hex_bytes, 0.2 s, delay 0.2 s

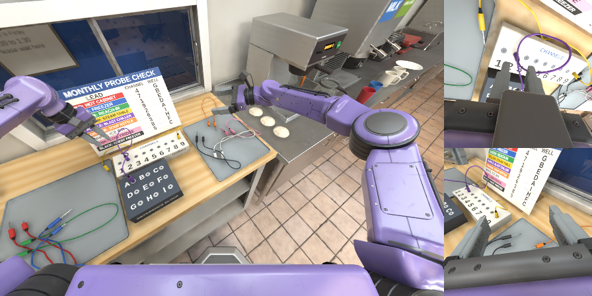R -20 374 544, -93 31 19, 14 -19 97, 94. L -453 428 379, 21 97 8, 66 -21 72, 27. Base. Head 0 52. Camera 596, 0 78 62, 100 0 0

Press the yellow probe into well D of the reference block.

8008008008008008000008E77538AF8E380E786B73800800800800800
